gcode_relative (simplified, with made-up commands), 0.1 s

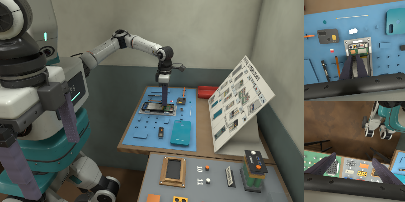R 292 -330 285, 0 0 -100, 0 100 0, 128. L 440 342 38, -1 -1 -100, -2 -100 1, 14. Base. Camera 522 -582 568, -14 86 -49, 99 14 -3

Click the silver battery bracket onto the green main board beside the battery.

T2 G91 G1 X0.2 Y0.6 Z-0.6 A0.0 B-0.1 C-0.2 S12.1
